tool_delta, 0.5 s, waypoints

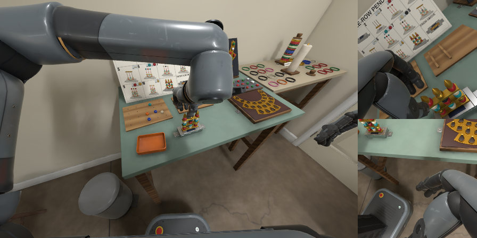R 426 254 150, -44 65 -62, -28 56 78, 96, tips 17 -13 122, 29 106 123, 6 107 125, -18 107 121. L 27 288 317, -4 99 10, 35 11 -93, 24, tips 17 -27 124, 25 -67 125, 6 -67 124, -13 -40 67. Base. Head -2 46. Camera 1268, 0 72 69, 100 0 0

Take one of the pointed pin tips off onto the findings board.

R500500500 L500502522500500500499t500500500i500500501m500499501r500500500 B500500500
